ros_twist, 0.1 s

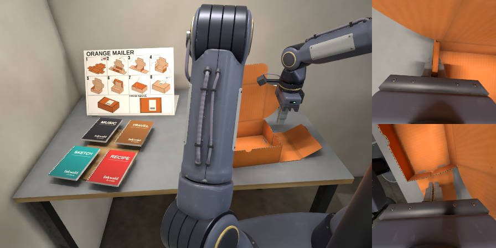R 456 -133 118, 3 4 -100, 98 -20 2, 3. L 493 108 24, 48 0 -87, 0 -100 0, 9. Base. Camera -176 226 596, 82 -5 -58, -10 -99 -6

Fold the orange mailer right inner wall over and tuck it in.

right_twist: {linear: {x: -0.001, y: -0.070, z: 0.010}, angular: {x: 0.13, y: -0.09, z: -0.67}}
right_gripper: {position: 0.000}
left_twist: {linear: {x: 0.000, y: 0.000, z: 0.000}, angular: {x: 0.00, y: 0.00, z: 0.00}}
left_gripper: {position: 0.008}
cmd_vel: {linear: {x: 0.000, y: 0.000}, angular: {z: 0.00}}
